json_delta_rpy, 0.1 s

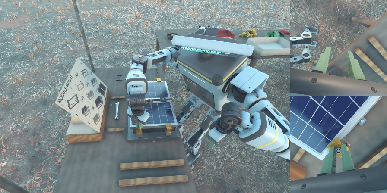R 578 11 929, 0 1 -100, -38 92 0, 13. L 365 331 989, 1 0 -100, 100 1 1, 34. Base. Camera 840 460 1643, -41 -60 -69, -82 57 0

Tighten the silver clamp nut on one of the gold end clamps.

{"right": {"position": {"x": 0.1, "y": 0.3, "z": -0.3}, "rotation": {"roll": 0.0, "pitch": -0.1, "yaw": -11.5}, "grip": 0.04}}
